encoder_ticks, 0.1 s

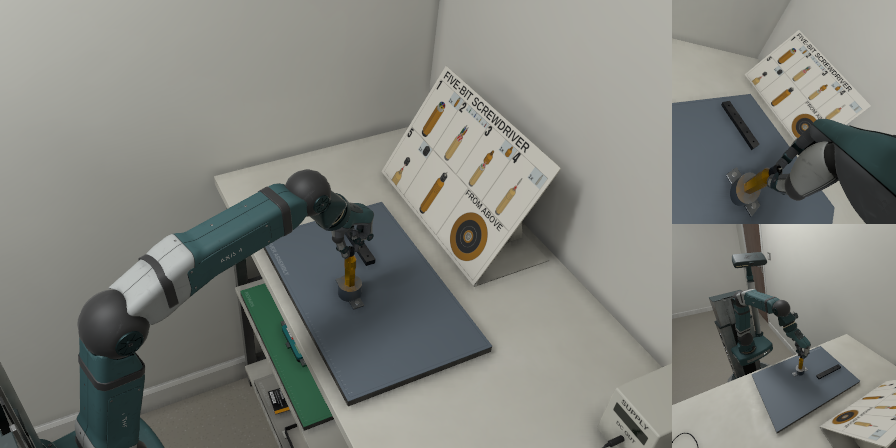R joints -5 5 82 56 0, 586 60 141, 0 0 -100, 100 8 0, 3, tips 16 34 125, 16 60 126, 7 45 70. Torso joints 322. Camera 4 -702 1068, 43 60 -67, 82 -57 1
1992,2100,2980,2691,2049,3,16,34,125,16,60,126,7,45,70,322

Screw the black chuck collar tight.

1992,2100,2980,2691,2049,9,16,30,125,15,65,126,7,45,69,322
